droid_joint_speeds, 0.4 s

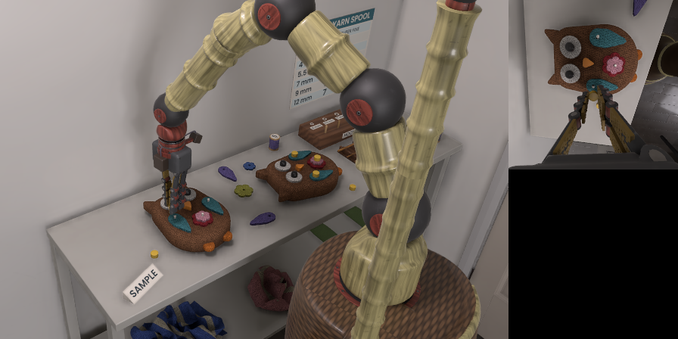R joints -2 24 25 95 0 35 -85, 597 24 125, 0 0 -100, -100 5 0, 18. Torso joints 249. Base. Camera -203 863 1085, 45 -67 -59, -80 -59 7

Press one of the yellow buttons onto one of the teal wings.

[0.02, 0.03, 0.02, -0.01, 0.00, -0.05, -0.03, 1.00, 0.000, 0.000, 0.000, 0.000]
